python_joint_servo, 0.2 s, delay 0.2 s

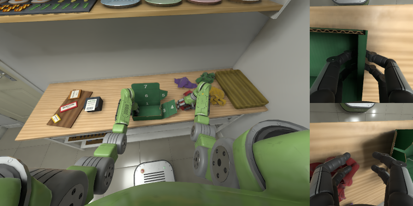R joints 24 8 36 54 155 129 27, 533 -294 923, 6 37 -93, 5 93 38, 50, tips 18 -33 146, 18 33 147, -18 33 147, -18 -33 146. L joints -10 16 18 63 139 120 57, 554 111 880, 0 0 -100, 5 100 0, 2, tips 18 9 144, 18 -10 143, -18 -11 144, -18 8 144. Torso joints 825. Base. Camera 106 -11 1660, 56 -7 -83, -13 -99 0
right.servo_j([0.411, 0.146, 0.629, 0.938, 2.713, 2.257, 0.476])
right.gripper.move(0.050)
right.move_thumb(0.018, -0.033, 0.146)
right.move_index(0.018, 0.033, 0.147)
right.move_middle(-0.018, 0.033, 0.147)
right.move_ring(-0.018, -0.033, 0.146)
left.servo_j([-0.180, 0.287, 0.308, 1.098, 2.431, 2.089, 0.991])
left.gripper.move(0.002)
left.move_thumb(0.018, 0.009, 0.144)
left.move_index(0.018, -0.010, 0.143)
left.move_middle(-0.018, -0.011, 0.144)
left.move_ring(-0.018, 0.008, 0.144)
torso.move(0.825)
base.move(0.000, 0.000, 0.000)

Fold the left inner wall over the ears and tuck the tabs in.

right.servo_j([0.375, 0.062, 0.686, 1.024, 2.691, 2.294, 0.518])
right.move_index(0.018, 0.034, 0.146)
right.move_middle(-0.018, 0.034, 0.147)
left.servo_j([-0.179, 0.284, 0.310, 1.102, 2.430, 2.091, 0.989])
left.gripper.move(0.000)
left.move_thumb(0.018, -0.017, 0.127)
left.move_index(0.018, 0.027, 0.118)
left.move_middle(-0.018, 0.026, 0.118)
left.move_ring(-0.018, -0.028, 0.118)
